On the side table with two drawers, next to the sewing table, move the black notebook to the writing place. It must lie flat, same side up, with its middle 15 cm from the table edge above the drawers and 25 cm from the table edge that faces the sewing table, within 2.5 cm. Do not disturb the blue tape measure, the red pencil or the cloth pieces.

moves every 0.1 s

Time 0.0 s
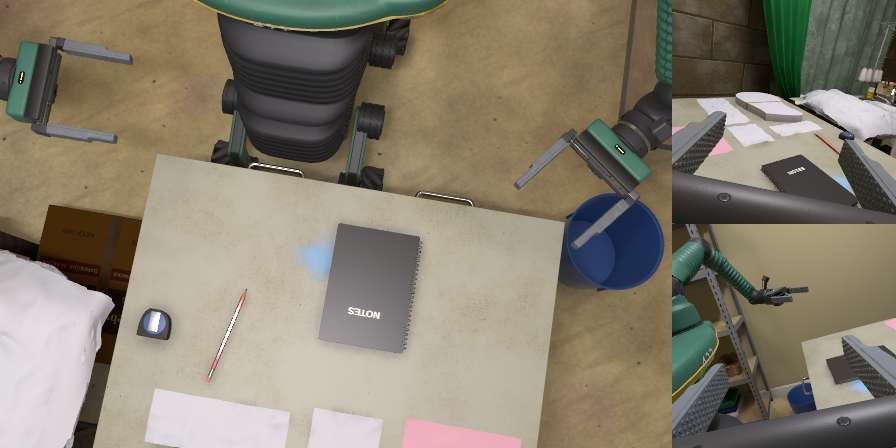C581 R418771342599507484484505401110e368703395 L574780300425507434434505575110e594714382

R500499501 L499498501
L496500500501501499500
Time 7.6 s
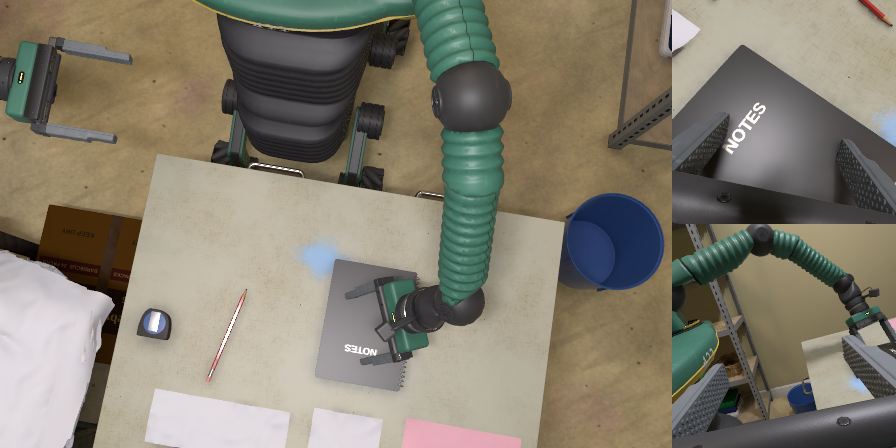C581 R418771342599507484484505401110e368703396 L505836260448585488478500597104e538728328

hold
hold
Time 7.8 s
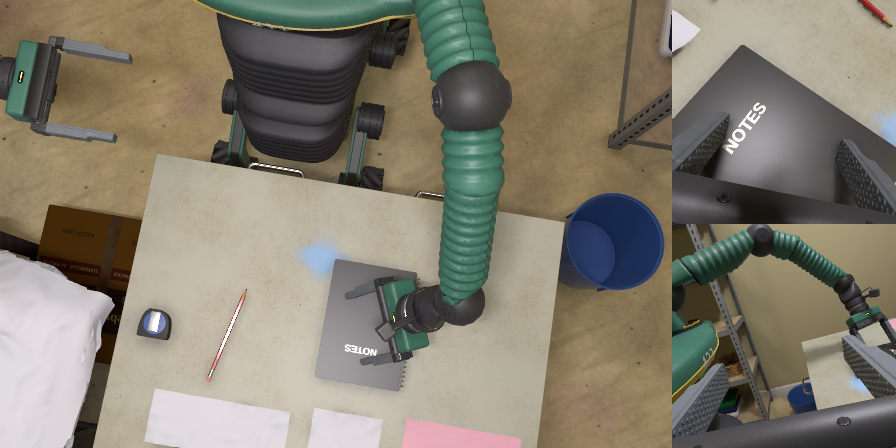C581 R418771342599507484484505401110e368703395 L505836260448585488478500597104e538728328

hold
L500502501
L498503504500498500500
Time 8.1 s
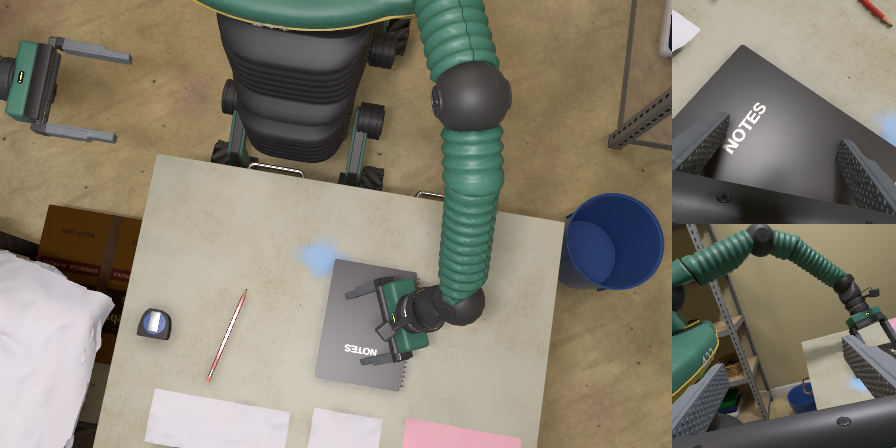C581 R418771342599507484484505401110e368703395 L505836260448585488477500597104e538728328

L495503508500495500500
L490504515500491499500
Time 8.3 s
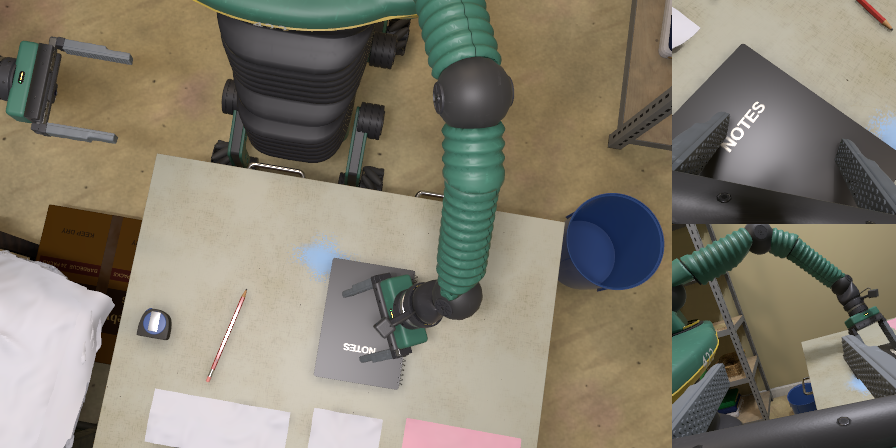C581 R418771342599507484484505401110e368703395 L504836262449585485473500596103e538726328

L487504521500488499500
L485505524501486499500
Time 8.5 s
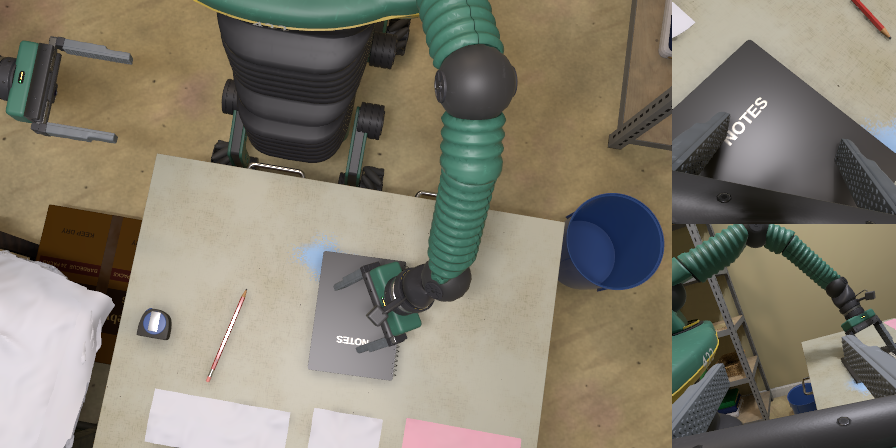C581 R418771342599507484484505401110e368703395 L501836266451585481464500593103e538721330

L484505524501484499500
L483505524501484498500
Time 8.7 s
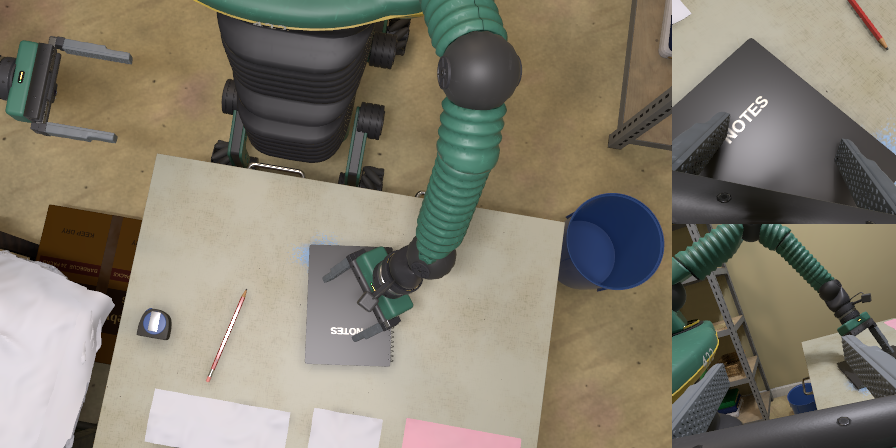C581 R418771342599507484484505401110e368703395 L498836270454585475453500588103e538716332

L483505524501485498500
L481506523501485499500
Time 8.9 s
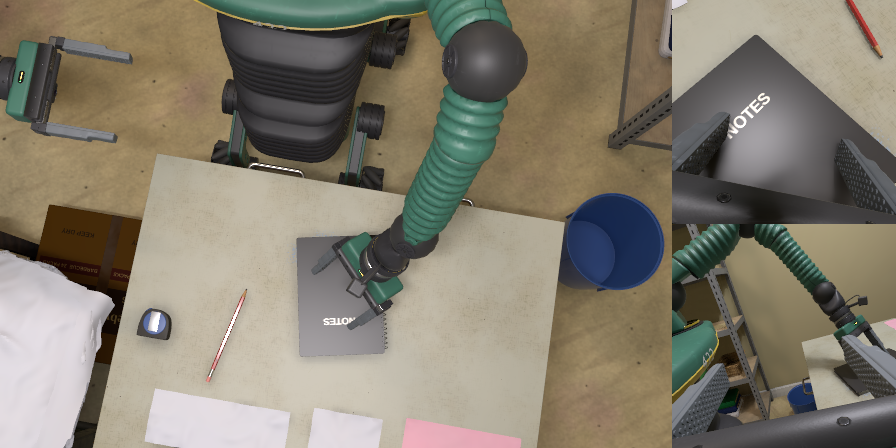C581 R418771342599507484484505401110e368703395 L494836274458586471443500582103e539713333

L481506522501484499500
L480506522501485499500
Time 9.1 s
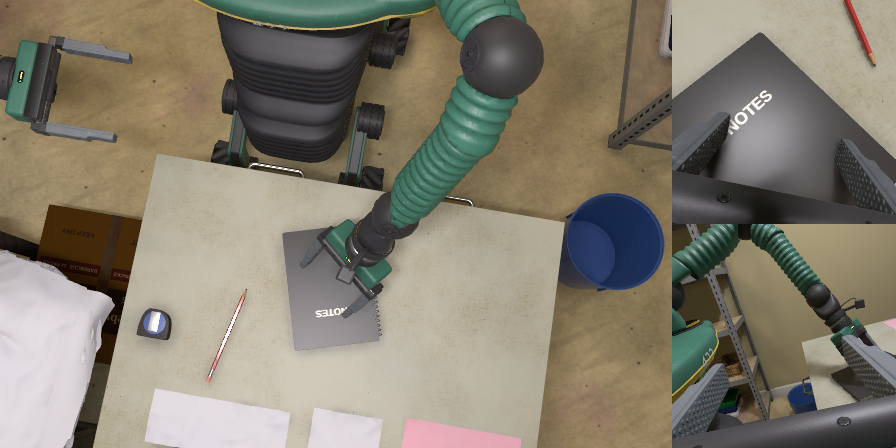C581 R418771342599507484484505401110e368703395 L490836279462586466434500575103e544713334

L479505520501485499500
L478505517501485499500
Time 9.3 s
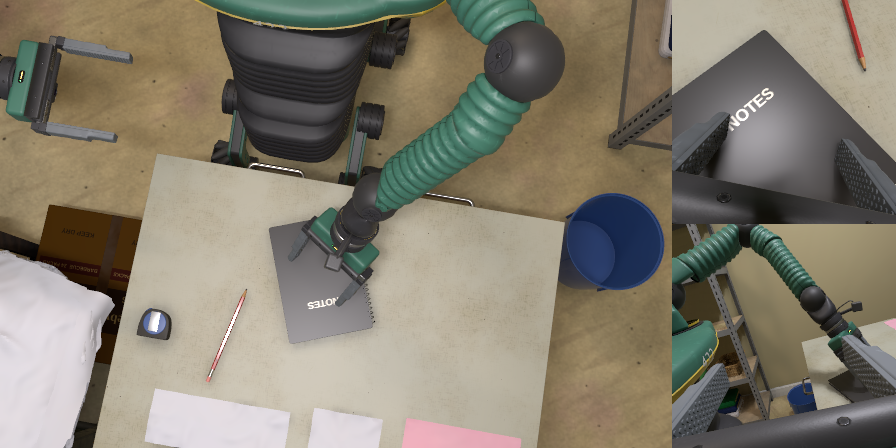C581 R418771342599507484484505401110e368703395 L486837282467587463426500567103e552717335

L477505515500485500500
L477504514500485500500
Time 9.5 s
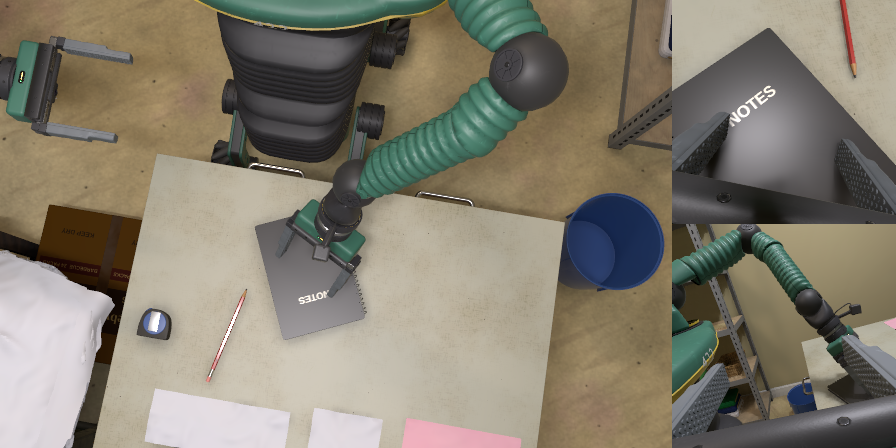C581 R418771342599507484484505401110e368703395 L482836285471587459419500558103e554722334

L479504512500487500500
L484504508501491500500
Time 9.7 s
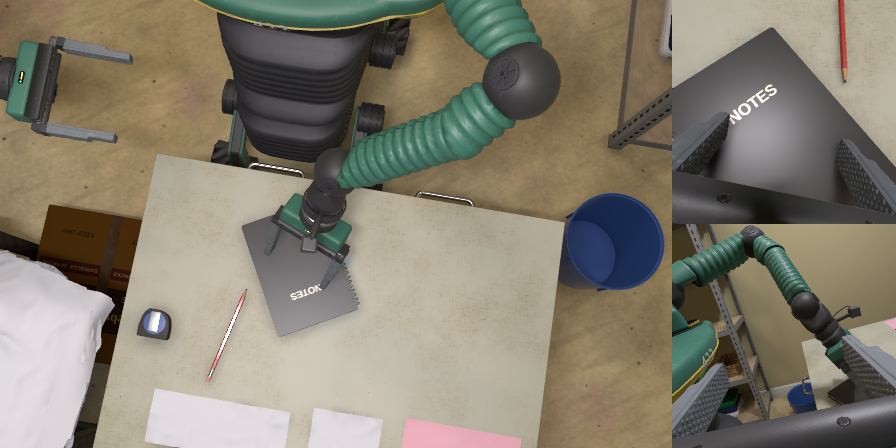C581 R418771342599507484484505401110e368703395 L478836287474586457414500551103e553726332

L490504506501494500500
L495504504
